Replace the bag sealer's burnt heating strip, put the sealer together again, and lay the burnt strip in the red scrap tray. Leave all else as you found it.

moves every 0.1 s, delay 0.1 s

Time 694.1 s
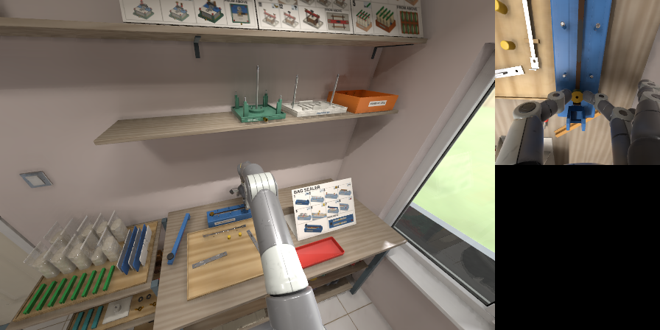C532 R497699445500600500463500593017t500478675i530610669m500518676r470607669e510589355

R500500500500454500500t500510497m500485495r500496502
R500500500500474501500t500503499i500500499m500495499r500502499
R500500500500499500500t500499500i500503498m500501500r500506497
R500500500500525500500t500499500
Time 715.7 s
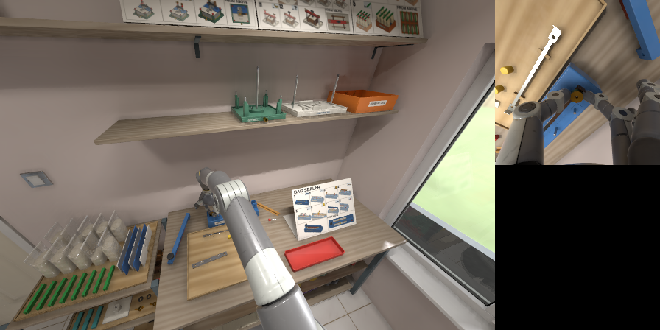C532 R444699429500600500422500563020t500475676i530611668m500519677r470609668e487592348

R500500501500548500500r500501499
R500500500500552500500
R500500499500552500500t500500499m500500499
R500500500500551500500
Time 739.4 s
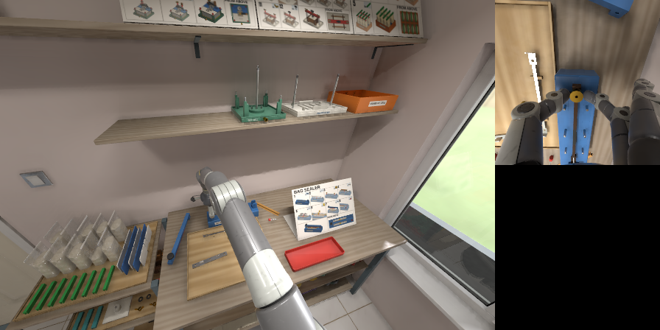C532 R444699429500600500482500598023t500474676i530607671m500521677r470600674e484592346

R500500500500535500500t500502499i500520485m500497499r500524483
R500500500t500509497i500516488m500486495r500515489
R500500499500485500500t500516494i500505496m500476490r500503498
R500500499500461500500t500517494i500495504m500474489r500496503
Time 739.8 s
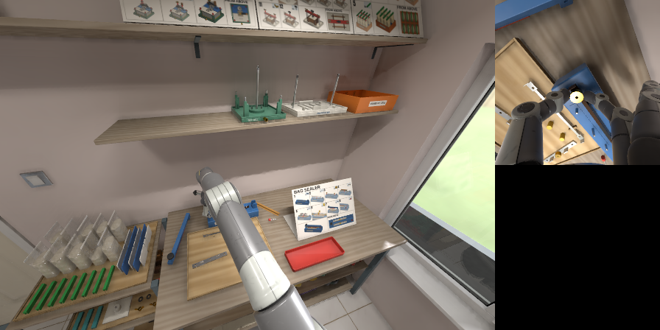C532 R444699429500600500533500594021t500476675i530619662m500520677r470618663e481593345

R500499500500450500500i500492506r500496503
R501499500500448500500t500514495i500493505m500477490r500494504
R501499500500449500500t500513495i500495504m500479491r500493505
R501499500500450500500t500512496i500495503m500480492r500494504
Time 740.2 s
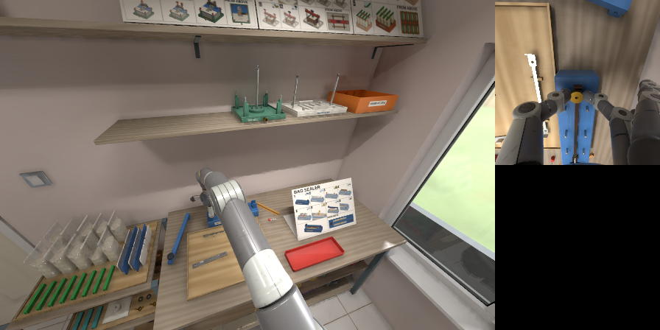C532 R444699429500600500465500593018t500477675i530612668m500518677r470612667e484592347

R501499501500461500500t500506498i500498501m500490496r500499501
R501499501500482500500t500501500i500503498m500499500r500504497
R501500501500497500500t500499500i500506496m500501500r500504497
R501500501500502500500t500498500m500502500
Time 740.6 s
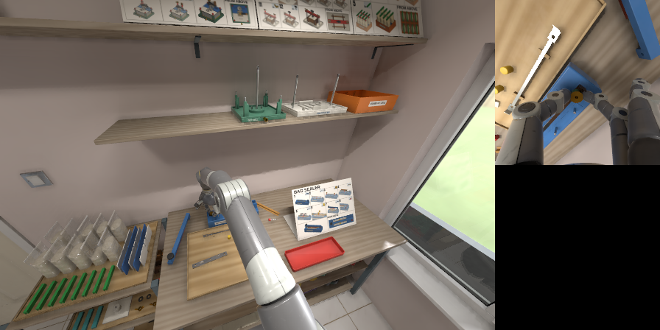C532 R444699429500600500421500561020t500476675i530605672m500519677r470610669e488592348

R500500501500514500500t500498500i500503498m500502500r500504497
R500500500500534500500
R500500499500547500500
R499500499500551500500i500503498m500502500r500505496
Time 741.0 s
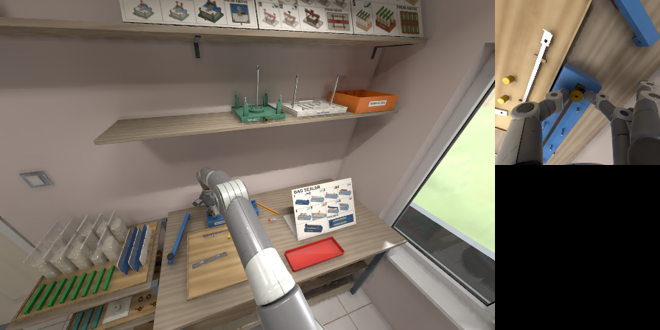C532 R444699429500600500439500579024t500474675i530612668m500521677r470609670e486592348

R500500500500551500500t500499500i500506495m500503500r500510493
R500500500500551500500
R500500500500542500500t500504501i500511490m500497501r500514488
R500500500500521501500m500497501
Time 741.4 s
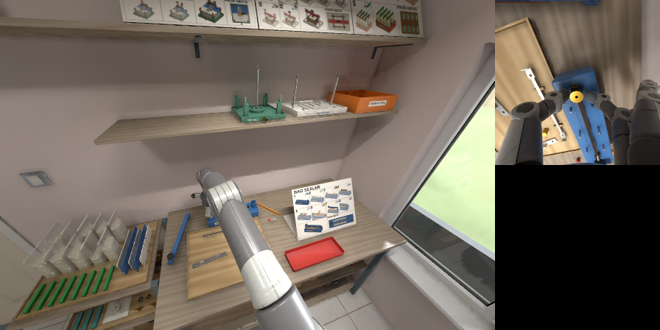C532 R444699429501600500522500598027t500473675i530614666m500524677r470615665e481593345

R500500500t500504500m500496500
Rt500501499m500498499
R500500500500490500500t500507497i500504496m500490496r500504497
R500500500500470499500t500512495i500500499m500482493r500500499
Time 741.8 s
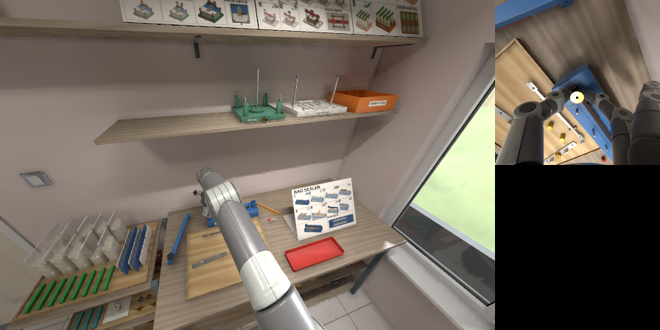C532 R444699429500600500533500595022t500476676i530618662m500521678r470619662e481592345

R501499500500454500500t500518493i500496503m500475489r500496503
R501499500500449500500i500495504m500475489r500492506
R501499500500449500500t500518493i500496503m500475489r500492506
R501499501500449500500i500498501r500492505
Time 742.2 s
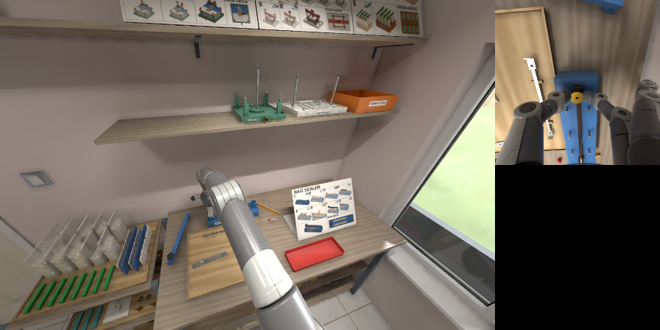C532 R444699429500600500472500596017t500478675i530612668m500518677r470616664e484592347

R501499501500455500500t500517494i500498501m500476490r500492505
R500498501500474500500i500498501m500477490r500492505
R500498501i500495503r500492505
R501498501t500516494i500494503m500478490r500492504
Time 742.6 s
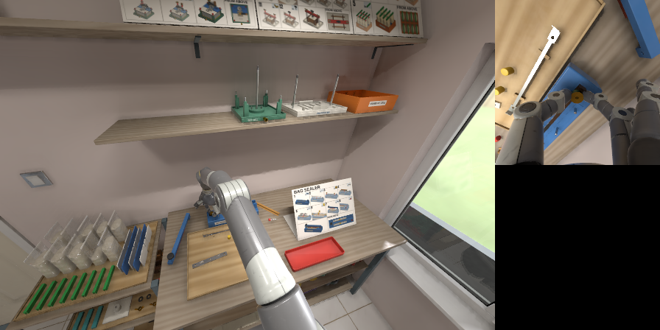C532 R443699429500600500421500561017t500478675i530608670m500518677r470606671e487592349

R501497501
Rt500515494i500495502m500479491r500496502
Ri500494503r500496502
R500500501500500500500
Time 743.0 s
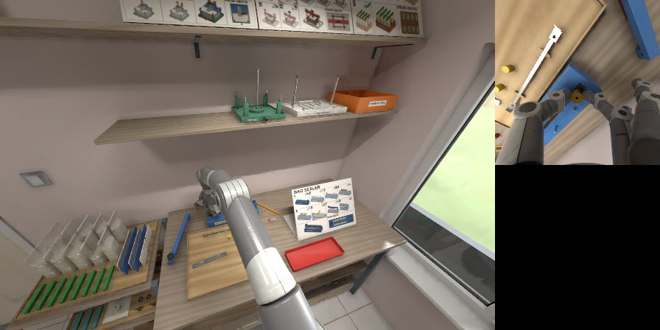C532 R444698429500600500421500561017t500478675i530602673m500518677r470598675e488591348

Ri500494502m500480492
hold
Ri500498501
R500499500t500514495
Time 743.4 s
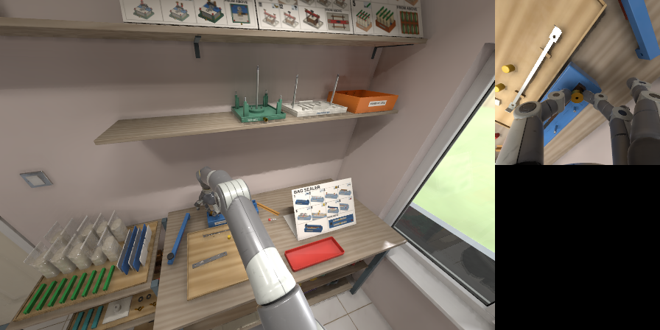C532 R444698429500600500421500561017t500478675i530594676m500518677r470595676e488592349

R500496500
R500492501
R500487500
R500486499
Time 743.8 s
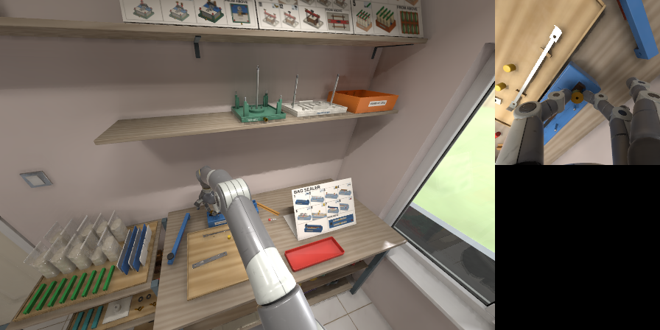C532 R444695429500600500421500561017t500478675i530595676m500518677r470595676e488590348

R500491500
R500498500
hold
hold
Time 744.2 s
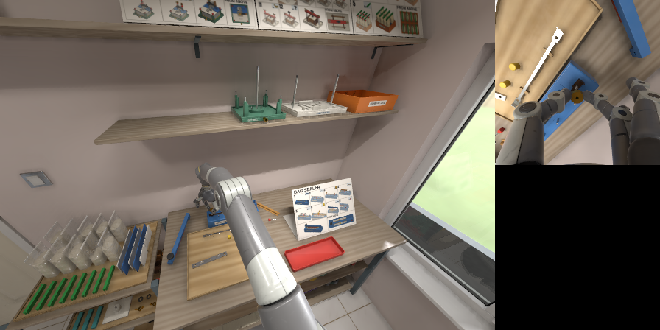C532 R444692429500600500421500561017t500478675i530595676m500518677r470595676e488589347

R501487491500502500500
R502476480501505500500e500465482
R504480466501508500500
R505493454501510500500
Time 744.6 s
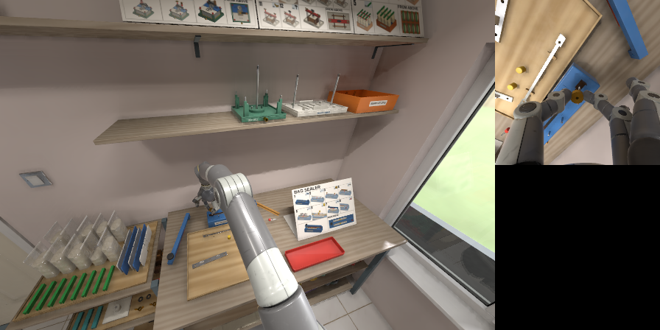C532 R444687425500600501423499564017t500478675i530595676m500518677r470595677e488581343

R506500450501511499500
R506499447500512499500
R506499446500513500500
R506500445500513500500
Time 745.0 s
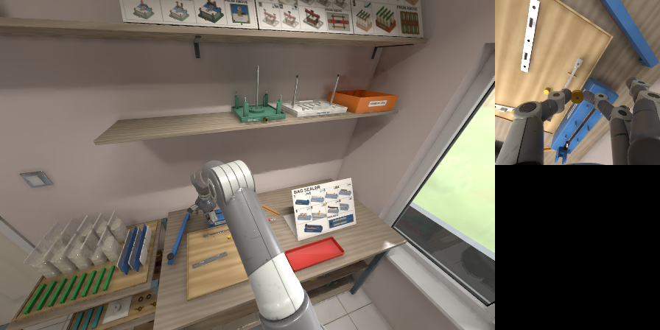C532 R447686403500600503435498576017t500478675i530595676m500518677r470595677e489563330

R506502446500512499500
R506505449500511499500
R505513455500510499500
R504521463500509499500
